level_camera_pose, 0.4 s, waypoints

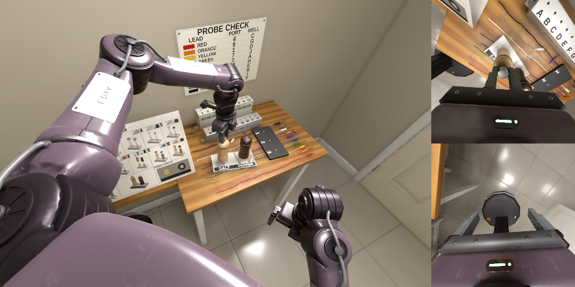R 221 589 155, 0 100 0, 84 0 -55, 110. L 33 573 521, 0 100 0, 54 0 84, 23. Base. Head 33 49. Camera 755, 0 76 65, 100 0 0
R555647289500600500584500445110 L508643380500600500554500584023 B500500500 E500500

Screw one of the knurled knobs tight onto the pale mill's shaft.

L508643380500600500599500512014
